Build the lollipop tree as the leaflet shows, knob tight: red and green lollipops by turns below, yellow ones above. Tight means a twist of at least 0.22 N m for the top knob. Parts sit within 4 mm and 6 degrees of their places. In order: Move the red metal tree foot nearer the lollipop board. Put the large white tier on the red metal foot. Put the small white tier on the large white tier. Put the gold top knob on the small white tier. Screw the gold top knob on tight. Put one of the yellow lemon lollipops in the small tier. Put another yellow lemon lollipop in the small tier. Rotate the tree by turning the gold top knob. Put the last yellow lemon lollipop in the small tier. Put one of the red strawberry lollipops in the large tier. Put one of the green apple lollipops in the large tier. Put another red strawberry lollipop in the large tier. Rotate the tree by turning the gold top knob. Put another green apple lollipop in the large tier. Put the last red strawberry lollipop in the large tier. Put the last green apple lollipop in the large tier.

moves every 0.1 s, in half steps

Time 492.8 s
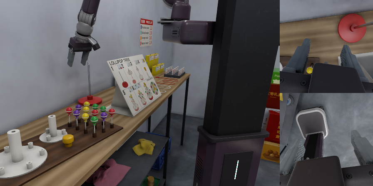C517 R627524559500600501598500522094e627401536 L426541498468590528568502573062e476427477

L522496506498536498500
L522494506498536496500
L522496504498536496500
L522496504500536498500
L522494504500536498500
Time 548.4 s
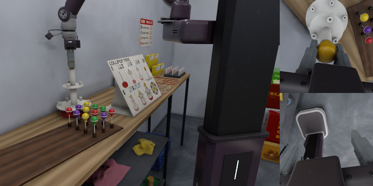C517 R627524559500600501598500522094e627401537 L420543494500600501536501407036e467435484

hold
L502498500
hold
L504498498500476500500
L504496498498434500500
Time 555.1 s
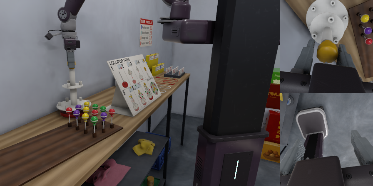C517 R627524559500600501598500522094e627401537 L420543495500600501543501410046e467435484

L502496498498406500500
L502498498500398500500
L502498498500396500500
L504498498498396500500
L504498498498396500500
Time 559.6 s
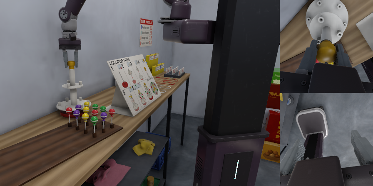C517 R627524559500600501598500522094e627401537 L420543494499600499596501527036e467435484

L500498500502606498500
L500498500502606498500
L500498500502604498500
L500498500502604498500
L500498500500606500500
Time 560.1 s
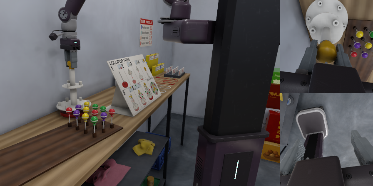C517 R627524559500600501598500522094e627401537 L420543494499600500575501434036e467436484

L500498500500582500500
L500498500500540500500
hold
hold
L500498500500500500510
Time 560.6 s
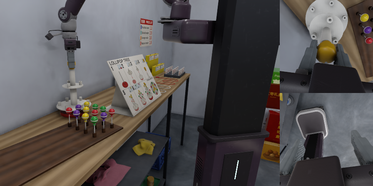C517 R627524559500600501598500522094e627401537 L420543494500600500536500407036e467436484

hold
hold
hold
L504496498500494500500
L504496498500456500500
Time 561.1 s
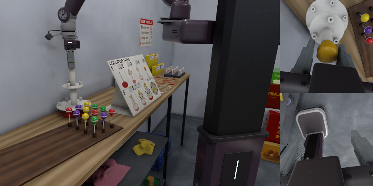C517 R627524559500600501598500522094e627401537 L420543495500600500538500407046e467436484

L502496498500416500500
L502498498498400500500
L502498498498396500500
L502498498500396500500
L504498498500396500500
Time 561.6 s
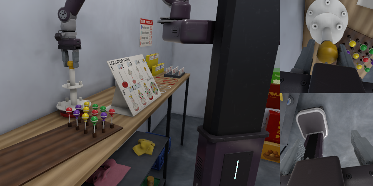C517 R627524559500600501598500522094e627401537 L420543494500600500596500473046e467436484

L504498498498396500500
L502496500498396500500
L502496500500396500500
L504498498500398500500
L504498498500398500500
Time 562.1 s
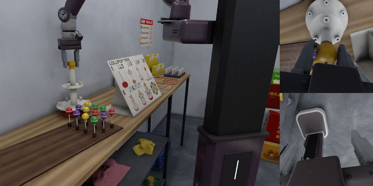C517 R627524559500600501598500522094e627401537 L420543495500600500574500567046e467436484

L502496498500396500500
L502496498498396500500
L504498498498396500500
L504498498500396500500
L502496498500398500500
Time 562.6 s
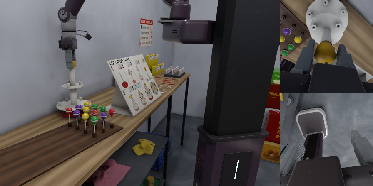C517 R627524559500600501598500522094e627401537 L420543495500600500484501599046e467436484

L502496498500398500500
L504498498500396500500
L504498498498396500500
L504498498498396500500
L502496500500396502500
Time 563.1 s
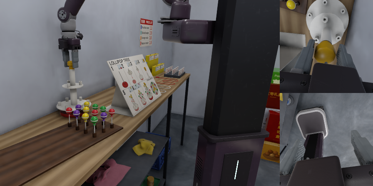C517 R627524559500600501598500522094e627401537 L420543494501600500408501540046e467436484

L502496500500404502500
L504498498500440500500
L504498498
hold
L502496498500502500460
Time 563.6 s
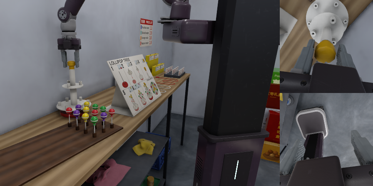C517 R627524559500600501598500522094e627401537 L420543495501600500400501494046e467436484

L502496498500500500460
L500498498500500502464
hold
hold
L500502498
L500506498500508500500
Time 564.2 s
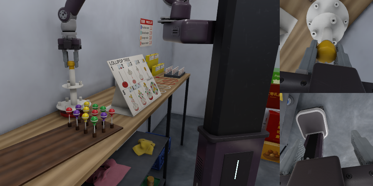C517 R627524559500600501598500522094e627401537 L420543495501600500400501494036e467436484

L500506498500546500500
L500508498500586500500
L498508498502604500500
L498508498502608500500
L498508498502610500500
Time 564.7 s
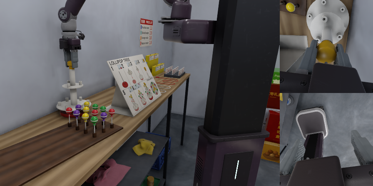C517 R628524559500600501598500522094e627401537 L420543494501600500423501564036e467436484

L498508498502610500500
L498508498502608500500
L498508500502608502500
L498508500502608502500
L498508500502608500500
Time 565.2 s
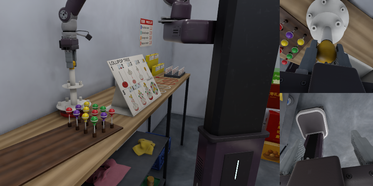C517 R628524559500600501598500522094e627401537 L420543494500600499515501599036e467436484

L498508500502610500500
L498508500502610500500
L498508500502608498500
L498508502502608498500
L498508502502610498500
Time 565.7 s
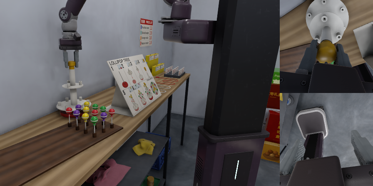C517 R628524559500600501598500522094e627401537 L420543494499600499588501547036e467436484

L498508502502610498500
L498508502502608498500
L500508502502608498500
L500508502502608498500
L500508500500602498500
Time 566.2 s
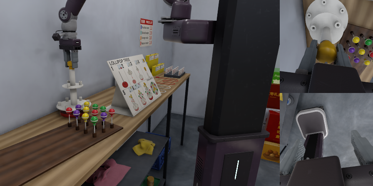C517 R628524559500600501598500522094e627401537 L420544494500600500581500441036e467436484

L500506500500566500500
L500506500500528500500
hold
L498506500
hold
L498508500
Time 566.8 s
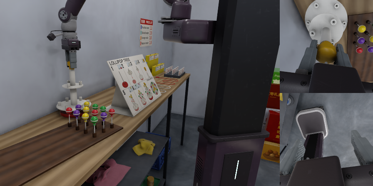C517 R628524559500600501598500522094e627401537 L420544494500600500562500422036e467436484

L498510500502512500500
L498512500502548500500
L498510500500580500500
L498510500500560500500
hold
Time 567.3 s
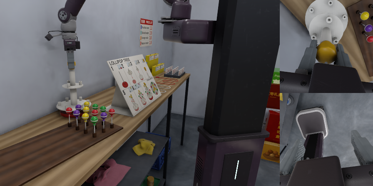C517 R628524559500600501598500522094e627401537 L420544494500600500530500404036e466437484

hold
hold
L502508500500506500514
hold
L500504500
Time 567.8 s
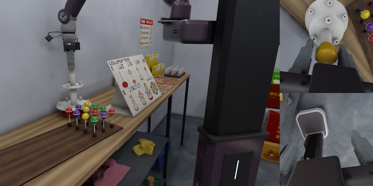C517 R627524559500600501598500522094e627401537 L420545494501600500527500404050e466437484

hold
L504486498
L504470498500500502500
L510454496
L520442496
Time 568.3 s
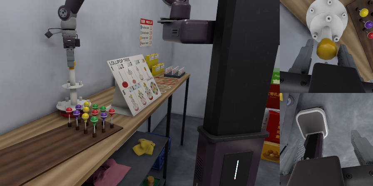C517 R627524559500600501598500522094e627401537 L420540494499600500526500403050e468433483

L540450491
L564472485
L578488481
L582496479
L570498481
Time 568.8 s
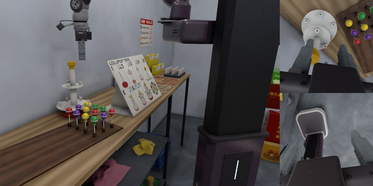C517 R627524559500600501598500522094e627401537 L434533491499600500526501403050e478420481

L554498487
L534500493
L516500496
hold
hold
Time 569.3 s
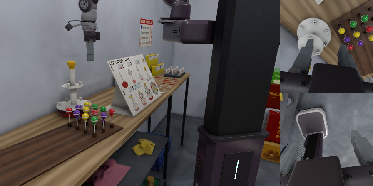C517 R627524559500600501598500522094e627401537 L444533489500600500526500403050e481417481

hold
L502498498500498500500
L502502498500492500500
L500508500502482502500
L498514502504468504500
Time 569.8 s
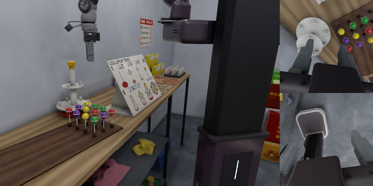C517 R627524559500600501598500522094e627401537 L444534489499600501533501406050e480418481

L496522502506454504500
L494528502506440504500
L492534500506428504500
L492538498508418506500
L492540494510408508500
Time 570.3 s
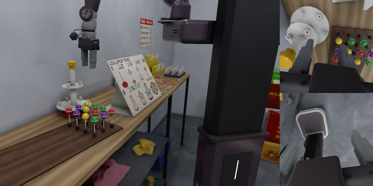C517 R627524559500600501598500522094e627401537 L442543490493600505581508442050e477424480

Re498500500 L492544488510400508500e474528500
L494548482510392508500
L494548476510386508500
L497548468510382510500
L501548462510382512500e482544496
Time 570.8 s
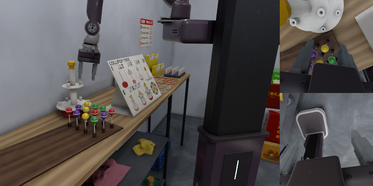C517 R627524559500600501598500522094e627401537 L439557484482598502589516543050e469433480

Re500500500 L505544456510382514500e478542496
L509542450510384516500e480540496
L515540446510390520500e484542494
L517534446508396522500e486540494
L521530446506402522500e488538496
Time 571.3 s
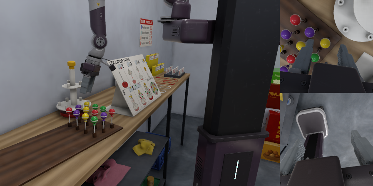C517 R627524559500600501598500522094e627401537 L441569471472595486501515599050e464445478

L523526446504412522500e488538498
L525520450502422522500e490534498
L523514456502434522500e492528500
L521510464502446520500e494524498
L519508470500458516500e496520500
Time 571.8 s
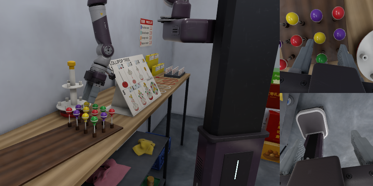C517 R627524559500600501598500522094e627401537 L447575459470590469435504576050e462454477

L514504478500470512500e498514500
L510500488500482506500e498508500
L506500494
hold
hold
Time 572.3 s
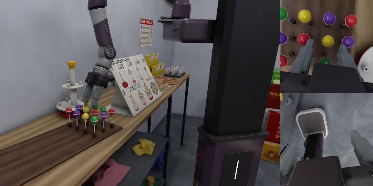C517 R627524559500600501598500522094e627401537 L449576455470589464423500564050e461456477

L496510498500500502500
L492522496
L492528494
L492526492
L494524490
